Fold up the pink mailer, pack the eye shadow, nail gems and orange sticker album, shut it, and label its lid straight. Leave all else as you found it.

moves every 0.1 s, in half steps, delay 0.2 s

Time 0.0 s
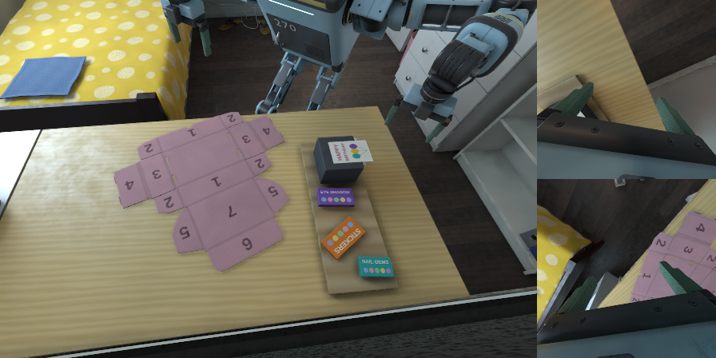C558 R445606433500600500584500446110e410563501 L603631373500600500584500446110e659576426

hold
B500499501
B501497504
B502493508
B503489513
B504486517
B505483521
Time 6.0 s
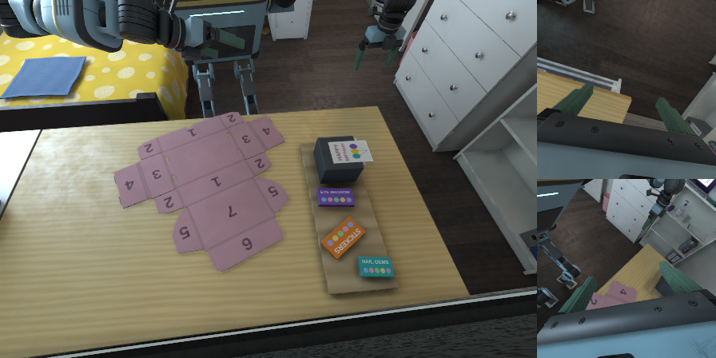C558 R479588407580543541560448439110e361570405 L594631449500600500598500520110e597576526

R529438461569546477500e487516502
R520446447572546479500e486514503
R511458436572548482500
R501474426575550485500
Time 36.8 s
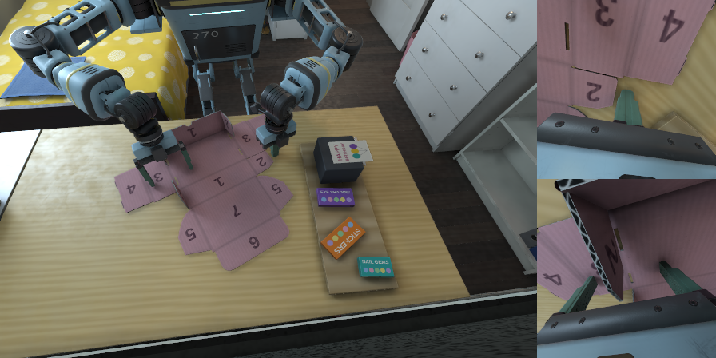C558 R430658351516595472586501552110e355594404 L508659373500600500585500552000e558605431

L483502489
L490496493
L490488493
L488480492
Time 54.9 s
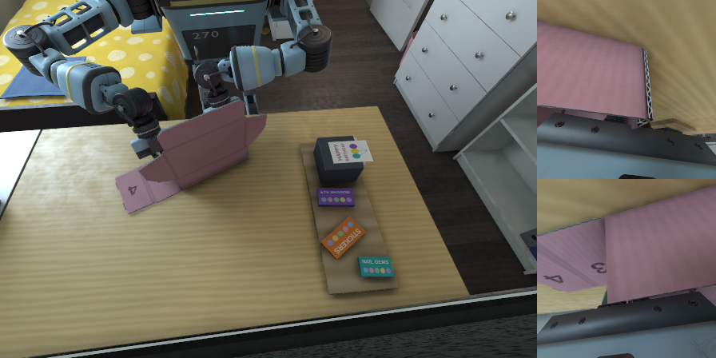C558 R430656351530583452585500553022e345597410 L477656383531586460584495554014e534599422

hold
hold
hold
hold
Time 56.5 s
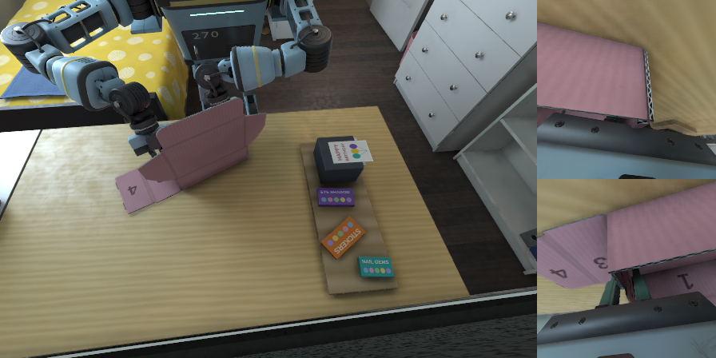C558 R429651352526587458585500553022e347593409 L476656383530587460584496554014e535599422

R453458475535498522480 L510520490496498493500
R437488459530500517500
R426510447523500513500
R420528442517500511500
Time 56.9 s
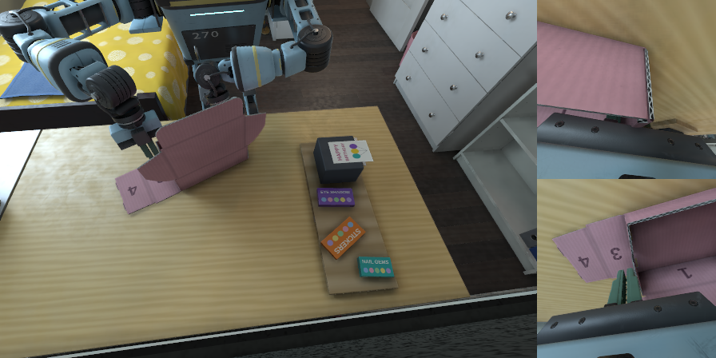C558 R423639351510598483585501553000e355584405 L477656383531586459584495554014e535599422

R420536442513500510500
R423546447507500507500e514518491
R428554451e507518496
R441562461
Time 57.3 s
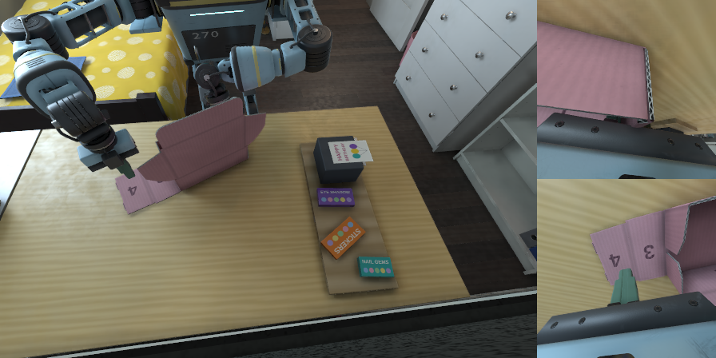C558 R404644338501600499585500553000e360587402 L477656383531586459584495554014e535599422

R457564470
R478558482
R491542489
R498524496
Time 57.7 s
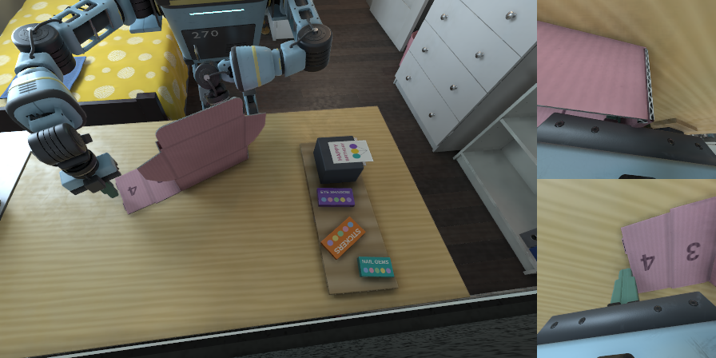C558 R393656332500600500585500553000e361593401 L477656382531586459584495554014e534598422

hold
R500510497501502501500
hold
hold
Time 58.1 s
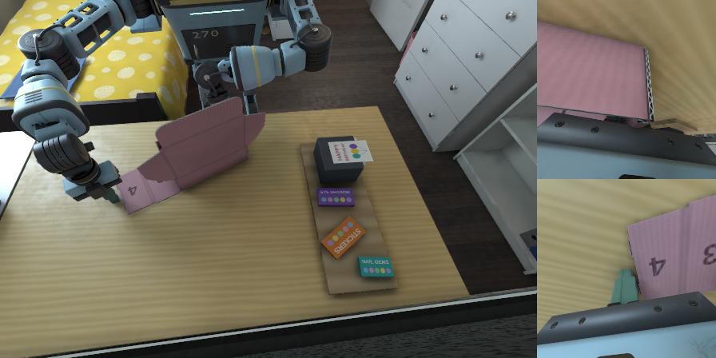C558 R392659331500600499585500553000e362594401 L477656382531586459584495554014e534598422

R507506501
R514504505
R520502508
R519502507
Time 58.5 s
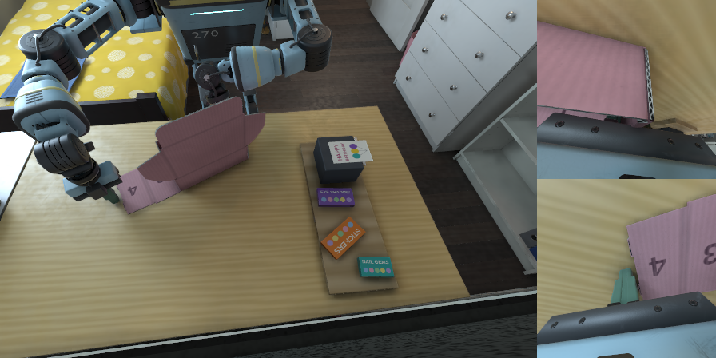C558 R393659331500600499585501553000e362594401 L477656382531586459584495554014e534598422

R511496502503500497500
R513488504504498493500
R514480505508498486500
R516478507515498478500
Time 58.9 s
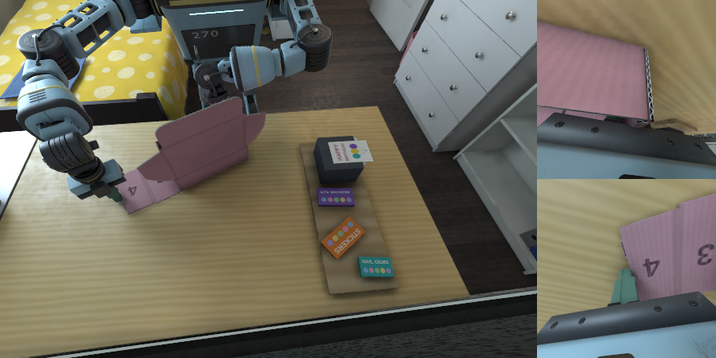C558 R394659332500600500585501552000e361594401 L477656382531586459584495554014e535598422

R516476507518500473500
R520478508519500471500
R523484511518500473500
R526490511516498474510
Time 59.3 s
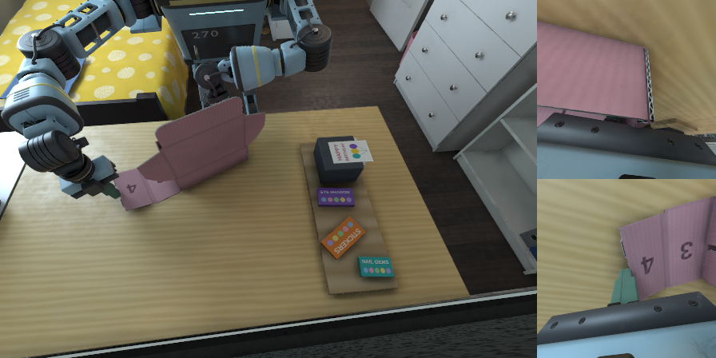C558 R395654333513599507584485552000e362594401 L477656382531586459584495554014e535598422

R527492512513498477500
R529492513512498481526
R523488511511500486500
R521482509510500487521
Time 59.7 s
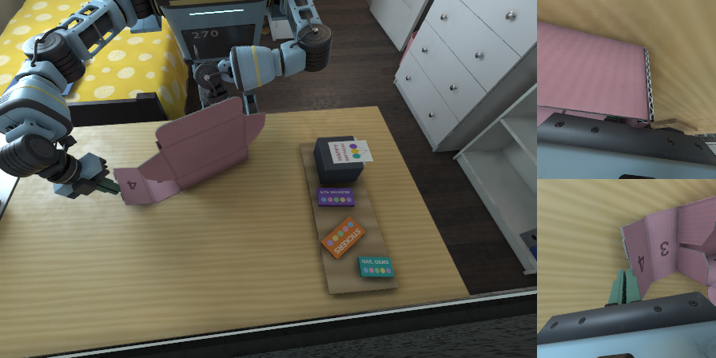C558 R399650335530594518579465550010e365595400 L477656382531586458584496554014e535598422

R524482512508500486500
R529484516508500486519e490494502
R537486522508500488500e486496503
R545486526508500488503e485502505
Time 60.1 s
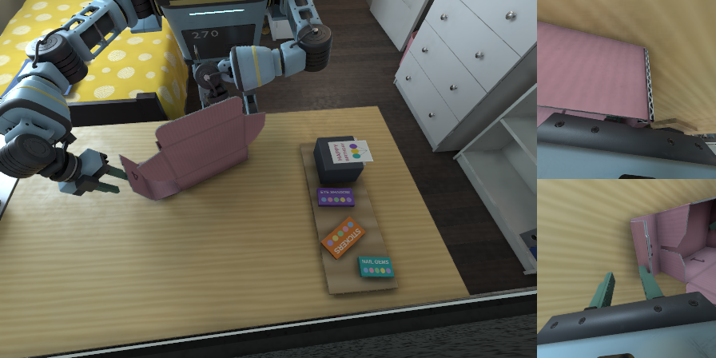C558 R404646338541588525574452547050e365595400 L477656382531586459584495554014e535598422

R553488531507500490500
R558492532505500491500
R559496534505500494500
R558498532504500496496
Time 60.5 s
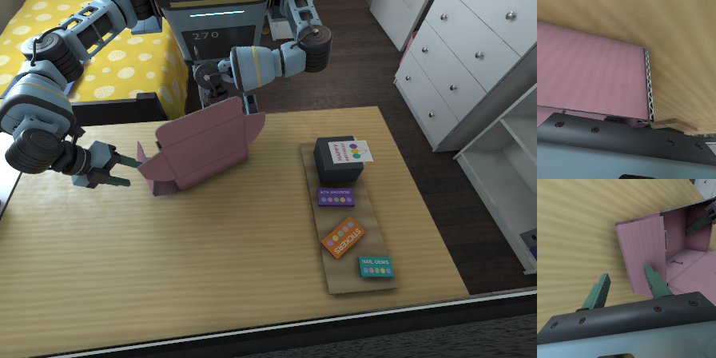C558 R413643344547584529571445544060e362596401 L477656382531586459584495554014e535599422

R555498529
R549498527
R540498521491502497500e480492509
R532498516483506495500
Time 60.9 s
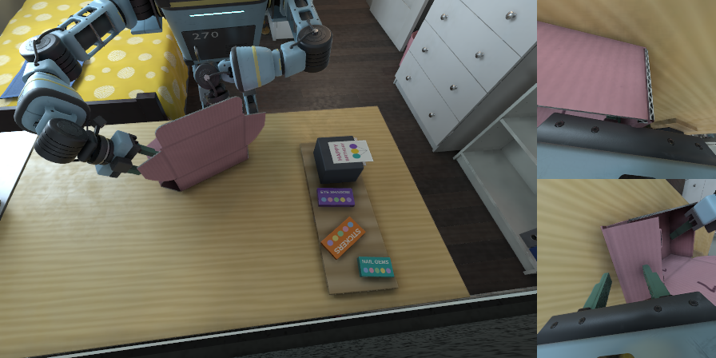C558 R425641351550581531569442543056e360597402 L477656382531586459584495554014e535599422

R520502511474508498500
R512510508469508504500
R507518504466508507500
R504524501466508509497
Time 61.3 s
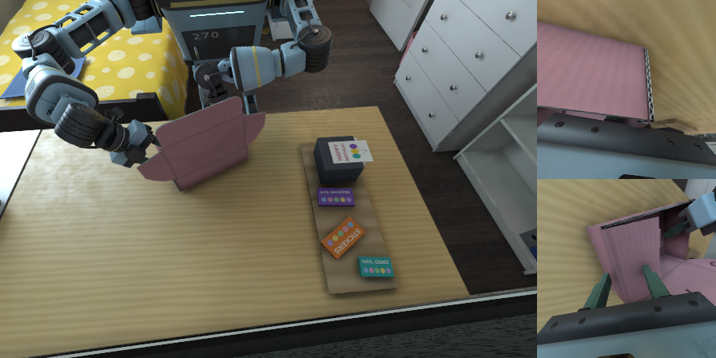C558 R432641356552584516570447548055e352595406 L477656382531586459584495554014e535599422

R501528499466508512500
R500530494468508517493
R498536493469508518500
R501542493469508518495
